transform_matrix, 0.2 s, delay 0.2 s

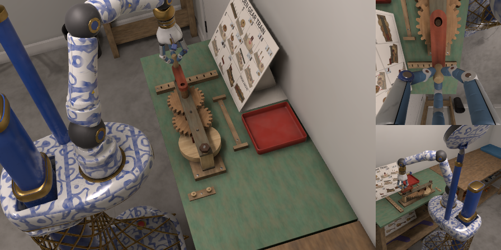R 396 283 1051, 1 -2 -100, -86 51 -2, 14, tips 0 -14 145, 13 7 145, -14 8 145. Base. Camera 268 -951 2092, 7 66 -75, 96 -25 -13
matrix: -0.511 -0.859 0.013 0.396 -0.859 0.511 -0.022 0.283 0.012 -0.022 -1.000 1.051; gripper: 0.014; thumb: 0.000 -0.014 0.145; index: 0.013 0.007 0.145; middle: -0.014 0.008 0.145
base: 0.000 0.000 0.000

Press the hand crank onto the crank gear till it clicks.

matrix: -0.512 -0.859 0.013 0.397 -0.859 0.511 -0.022 0.283 0.012 -0.022 -1.000 1.043; thumb: 0.000 0.008 0.132; index: -0.014 -0.007 0.125; middle: 0.013 -0.010 0.124
